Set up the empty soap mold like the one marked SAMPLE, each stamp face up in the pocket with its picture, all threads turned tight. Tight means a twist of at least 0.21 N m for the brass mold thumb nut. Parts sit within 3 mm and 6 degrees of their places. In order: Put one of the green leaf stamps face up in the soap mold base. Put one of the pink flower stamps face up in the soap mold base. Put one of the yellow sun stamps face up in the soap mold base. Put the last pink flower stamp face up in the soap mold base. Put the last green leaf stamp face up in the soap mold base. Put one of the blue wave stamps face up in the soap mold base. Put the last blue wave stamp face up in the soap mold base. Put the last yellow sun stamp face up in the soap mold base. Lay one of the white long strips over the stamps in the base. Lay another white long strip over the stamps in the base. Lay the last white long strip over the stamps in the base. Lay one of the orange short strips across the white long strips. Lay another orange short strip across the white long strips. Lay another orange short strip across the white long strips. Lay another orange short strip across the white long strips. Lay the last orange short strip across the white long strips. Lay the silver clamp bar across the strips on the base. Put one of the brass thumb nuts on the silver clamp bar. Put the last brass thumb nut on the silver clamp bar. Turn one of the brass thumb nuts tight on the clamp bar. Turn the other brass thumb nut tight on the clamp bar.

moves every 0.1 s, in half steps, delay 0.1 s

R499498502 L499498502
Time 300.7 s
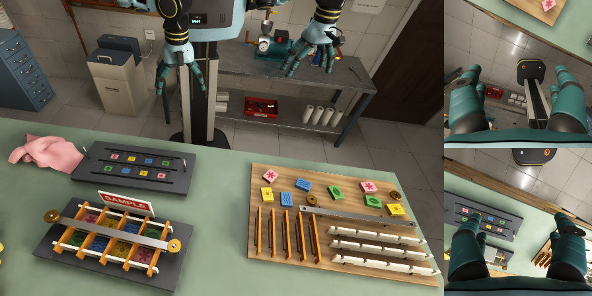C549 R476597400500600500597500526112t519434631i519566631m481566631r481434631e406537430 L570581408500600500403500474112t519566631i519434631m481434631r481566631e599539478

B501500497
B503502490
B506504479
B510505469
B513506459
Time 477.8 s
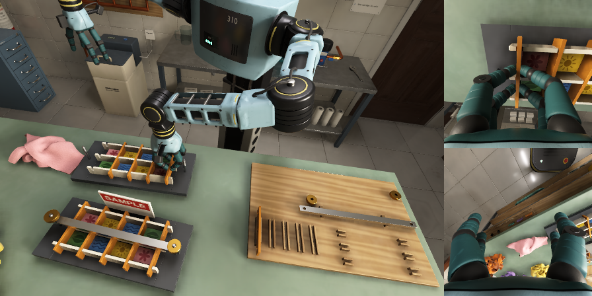C549 R395597441500600500579500439112t519434631i519566631m481566631r481434631e407558515 L470643361504600499400504509000t519508630i519493631m481491630r481507630e541568346

hold
hold
L502500500498500500500
Li500529482m500528481r500472482
hold
hold
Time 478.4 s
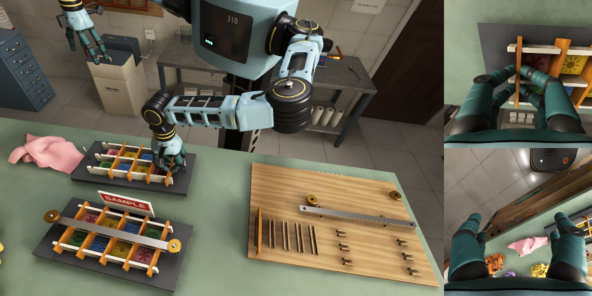C549 R395597441500600500579500439112t519434631i519566631m481566631r481434631e407558515 L470644361504600499400504509000t519508630i519493631m481492630r481507630e541569346

hold
Lt500490495i500516492m500515492r500485492
L502498501t500501500i500500499m500500501r500499500
L504496501t500502500i500498500m500498500r500502500
L504494501t500504500i500496500m500496500r500504500e500492500
L504484501t500510500i500489500m500490500r500512500e500486500
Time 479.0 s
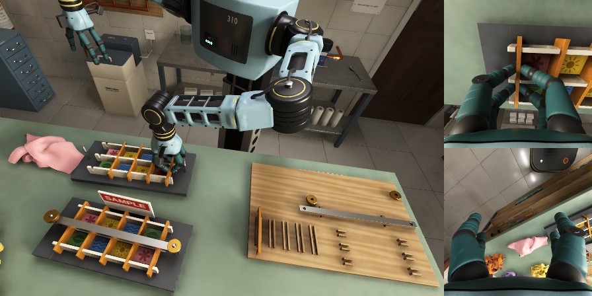C549 R395597441500600500579500439112t519434631i519566631m481566631r481434631e407558514 L470644361504600499400504509004t519511630i519490631m481489631r481509631e541569346

L502472501t500511501i500488500m500489500r500513500
L502458501t500507500i500491500m500492500r500509500
L502442501t500502500i500496500m500497500
L502420500
L502402500
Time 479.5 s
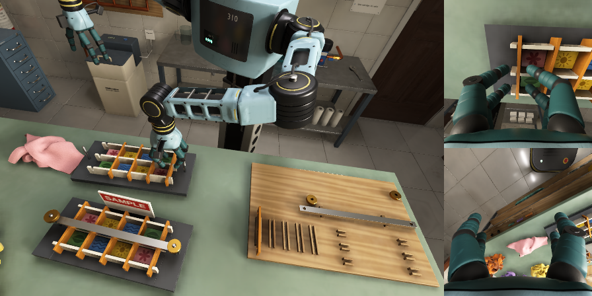C549 R395597441500600500579500439112t519434631i519566631m481566631r481434631e407557515 L470637361503600498400503509025t519521631i519479631m481479631r481521631e541565346

L504404501
L502416501t500501500
L502446500
L502472500
hold
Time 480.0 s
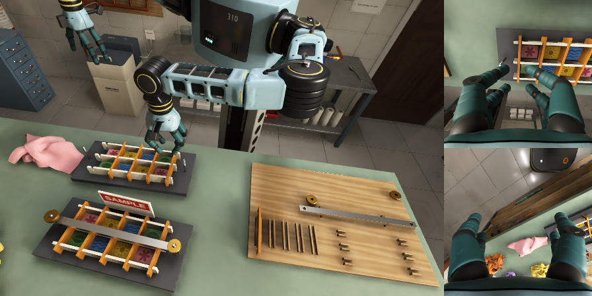C549 R395597441500600500579500439112t519434631i519566631m481566631r481434631e407557515 L470621361503600498400503509026t519521631i519479631m481479631r481521631e543558346

hold
L504498501
hold
B502496500
B508486500
B515472501
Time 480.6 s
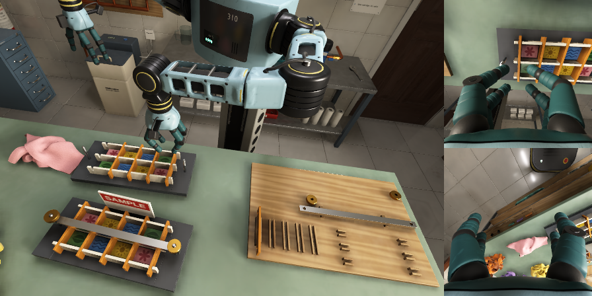C549 R395597441500600500579500439112t519434631i519566631m481566631r481434631e406557515 L470620361503600498400503509026t519521631i519479631m481479631r481521631e543558346

B522460501
B525454501
B525455501
B522462501
B515473500
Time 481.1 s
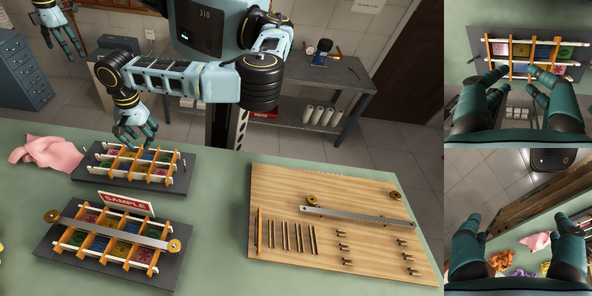C549 R372598444501600500579500439112t519434631i519566631m481566631r481434631e384557518 L447621365504600498400504508026t519521631i519479631m481479631r481521631e521558349

B506488500
hold
hold
hold
hold
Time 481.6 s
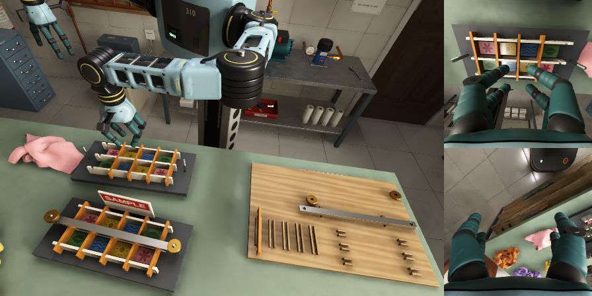C549 R366596445500600500580500439112t519434631i519566631m481566631r481434631e376557519 L442620365503600498400503508026t519521631i519479631m481479631r481521631e514557350

hold
hold
hold
hold
hold
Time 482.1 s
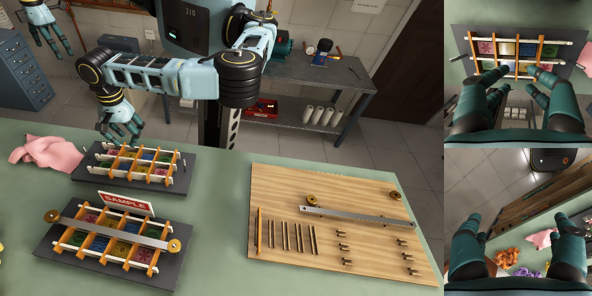C549 R365597445500600500579500439112t519434631i519566631m481566631r481434631e377557519 L440621366504600498400504508026t519521631i519479631m481479631r481521631e513558350

hold
hold
L522502491
L546504477
L577506459500502502500
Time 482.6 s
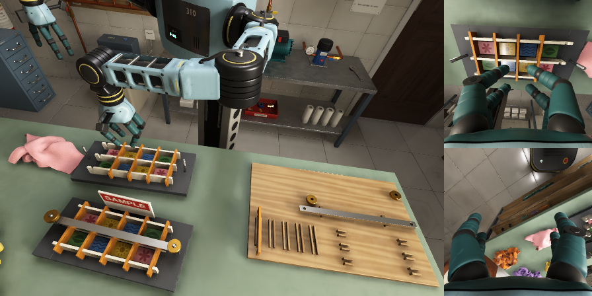C549 R365597445500600500580500439112t519434631i519566631m481566631r481434631e377557519 L441621365504600498400504508026t519521631i519479631m481479631r481521631e514558350

L601510448
L620514435
L635516429500502500500
L645518425502502500500
L648518422502502500500
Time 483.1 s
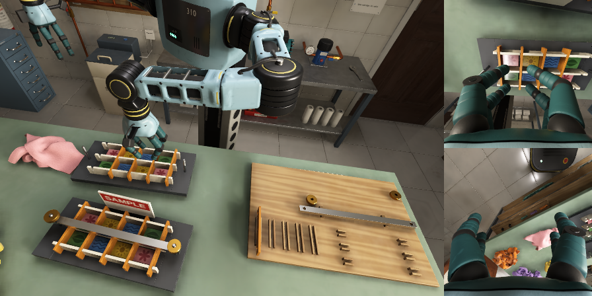C549 R365597445500600500580500439112t519434631i519566631m481566631r481434631e377557519 L460623355502600498400502509026t519521631i519479631m481479631r481521631e534559348

L650520422502502500500
L650522422500504500500
L650524422
L650524422500504500500
L650526420
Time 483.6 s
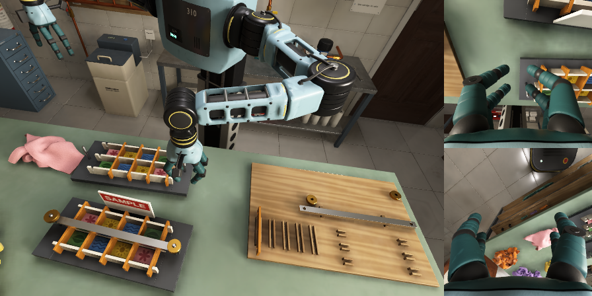C549 R366597445500600500580500439112t519434631i519566631m481566631r481434631e377557519 L488627339501600499401501511026t519521631i519479631m481479631r481521631e562562355

L650528420500502500500
L648532422500502500500
L647534425500502500500
L635536429
L621540437500502500500
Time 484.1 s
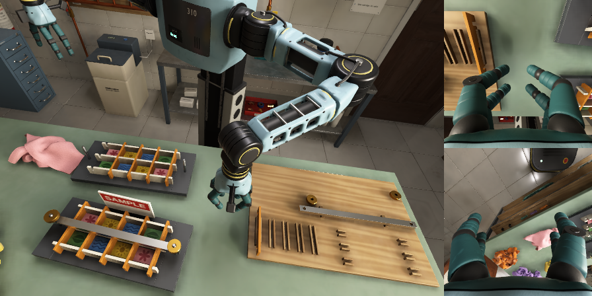C549 R366597445500600500580500439112t519434631i519566631m481566631r481434631e377557519 L517633323500600500401500513026t519521631i519479631m481479631r481521631e579564367

L593542451
L568540466
L541530480
hold
hold
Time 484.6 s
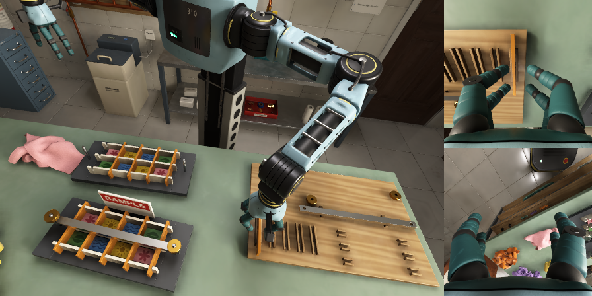C549 R366597444500600500580500439112t519434631i519566631m481566631r481434631e376557519 L535641313500600501401500514026t519521631i519479631m481479631r481521631e582565370

hold
hold
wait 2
L499498502
L497498503
hold
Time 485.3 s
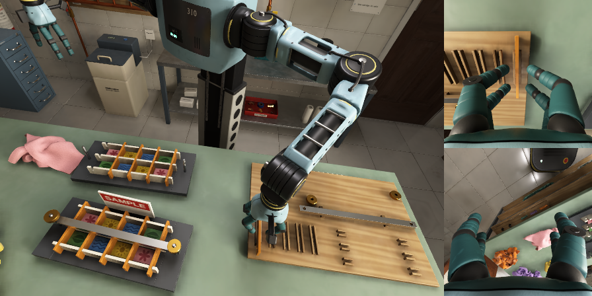C549 R366597444500600500580500439112t519434631i519566631m481566631r481434631e376557519 L536642313500600500401500514026t519521631i519479631m481479631r481521631e582565370

hold
hold
hold
L504516501t500496500i500505500m500504500r500496500
L508532500
L508538500t500496500i500505500m500504500r500496500
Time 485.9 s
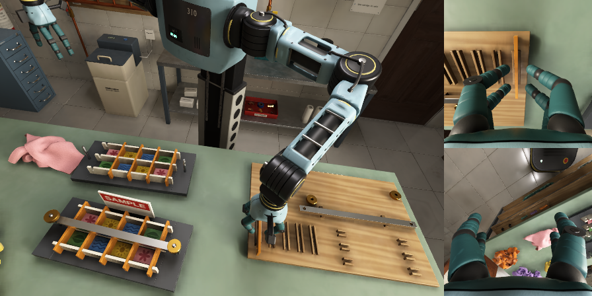C549 R366597445500600500580500439112t519434631i519566631m481566631r481434631e376557519 L536643313500600500401500514022t519520631i519481631m481481631r481520631e582565370

L504532501t500496500i500505500m500504500r500496500
Lt500496500i500505500m500504500r500496500
Lt500496500i500505500m500504500r500496500
Lt500496500i500505500m500504500r500496500
Lt500496500i500505500m500504500r500496500
